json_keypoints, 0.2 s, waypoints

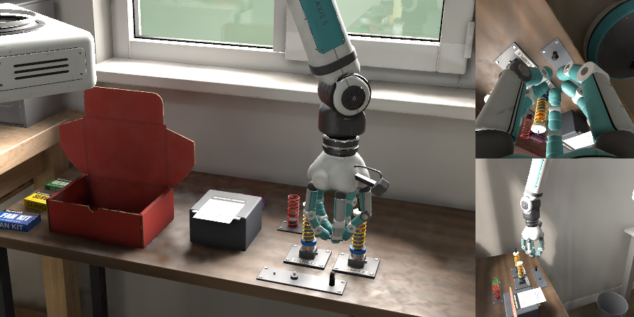R 557 -190 113, 0 0 -100, -56 83 0, 20, tips 0 -18 147, 17 -6 146, 11 14 146, -10 15 146, -17 -5 146. Base. Camera -226 -966 661, 55 75 -36, 81 -59 1
{"arm": {"points": [556.7, -190.5, 232.6, 567.7, -206.8, 112.5, 545.4, -173.8, 112.6], "thumb": [0.0, -18.3, 146.7], "index": [17.3, -5.7, 146.3], "middle": [10.6, 14.4, 146.4], "ring": [-10.2, 14.5, 146.1], "little": [-17.1, -5.2, 146.2]}, "base": [0.0, 0.0, 0.000]}

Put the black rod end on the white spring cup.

{"arm": {"points": [555.9, -192.9, 215.7, 569.1, -207.4, 95.6, 542.2, -178.0, 95.7], "thumb": [0.0, -17.9, 146.1], "index": [17.6, -5.3, 145.8], "middle": [10.2, 14.7, 146.2], "ring": [-10.3, 14.9, 146.3], "little": [-17.5, -5.2, 146.3]}}
